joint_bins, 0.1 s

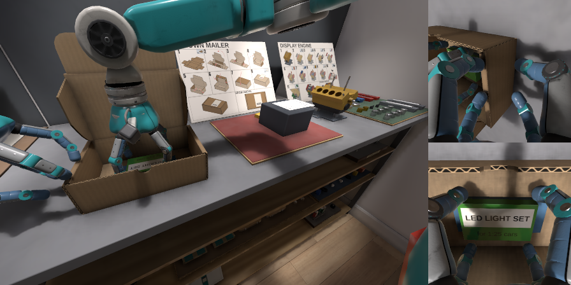R joints 79 33 -82 92 82 -78 44, 450 -90 40, 0 -1 -100, 86 51 0, 94, tips 0 -54 123, 54 0 123, 0 54 123, -54 0 123. L joints 52 32 -46 90 86 -77 -5, 453 46 70, -14 -58 -80, -55 72 -42, 51, tips 0 32 123, 32 0 123, 0 -32 123, -32 0 123. Torso joints 431. Base. Head -35 31. Camera 150 -52 246, 69 -49 -52, -58 -81 0

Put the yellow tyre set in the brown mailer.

131 137 131 144 132 124 135 148 128 134 128 122 128 128 128 122 128 134 128 128 128 128 128 128 128 128 128 103 128 128 128 128 128 128 128 128 128 128 128 128 128 128 128 128 128 128
